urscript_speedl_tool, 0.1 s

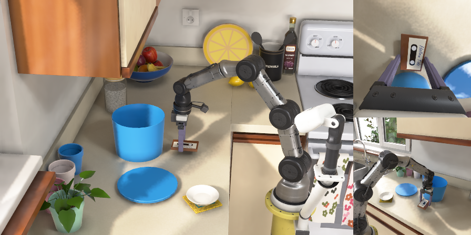R 26 1060 1794, -1 100 0, -12 0 -99, 63. Camera 1101, 0 47 88, 100 -1 0

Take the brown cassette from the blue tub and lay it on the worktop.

speedl(in_tool([-0.004, -0.003, 0.069, 0.00, 0.00, 0.00]), a=5)
rq_move(96)
